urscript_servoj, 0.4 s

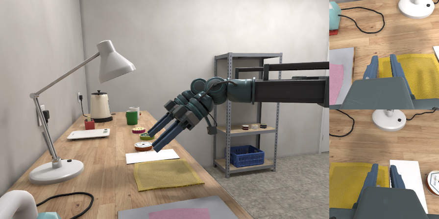R joints -24 176 208 21 -44 -28, 905 266 1034, 56 52 -65, 68 -74 0, 23. L joints 8 89 135 -34 -51 47, 803 381 1035, 57 52 -64, 68 -73 1, 23. Torso joints 700. Camera 475 858 1228, 53 -84 -15, -85 -53 -2
servoj([-0.4107, 0.176, 0.208, 0.3662, -0.7615, -0.4903]) # right
rq_move(181) # right
servoj([0.1401, 0.089, 0.135, -0.5920, -0.8859, 0.8268]) # left
rq_move(181) # left
set_torso([0.700])

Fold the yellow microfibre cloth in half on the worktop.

servoj([-0.4095, 0.175, 0.207, 0.3816, -0.7455, -0.5023]) # right
servoj([0.1368, 0.087, 0.133, -0.6112, -0.8755, 0.8410]) # left
set_torso([0.652])
